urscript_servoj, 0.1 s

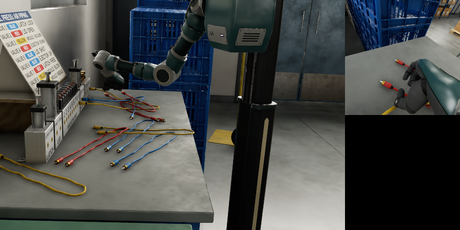R joints 13 26 40 70 -33 -94 123, 305 -675 37, 14 -40 -91, -95 -31 -1, 12, tips 17 28 106, 17 66 108, 6 44 74, -10 40 66, -21 39 59. Torso joints 762. Base. Camera 758 1225 492, -37 -89 -28, -93 37 5
servoj([0.2350, 0.4472, 0.6934, 1.2159, -0.5822, -1.6356, 2.1409])
rq_move(222)
set_thumb([0.017, 0.028, 0.106])
set_index([0.017, 0.066, 0.108])
set_middle([0.006, 0.044, 0.074])
set_ring([-0.010, 0.040, 0.066])
set_little([-0.021, 0.039, 0.059])
set_torso([0.762])
set_base([0.000, 0.000, 0.0000])

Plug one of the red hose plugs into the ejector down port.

servoj([0.2722, 0.4831, 0.6841, 1.0954, -0.5772, -1.5597, 2.1584])
rq_move(223)
set_middle([0.006, 0.043, 0.074])
